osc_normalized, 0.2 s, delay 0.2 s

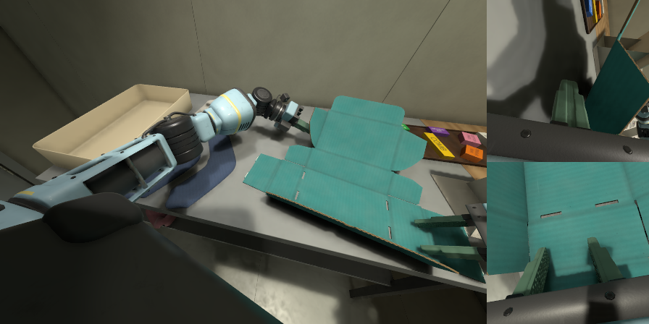R 526 -249 818, -4 62 -78, 100 7 0, 51. L 740 65 851, 20 -91 -37, -37 -42 83, 0. Base. Head 30 47. Camera 216 40 1191, 59 34 -73, 50 -87 0

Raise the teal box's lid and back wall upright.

[0.000, 0.000, 0.000, 0.000, 0.000, 0.000, 0.08, -0.011, -0.065, 0.039, 0.000, 0.000, 0.000, 1.00, 0.000, 0.000, 0.000, 0.000, 0.000]
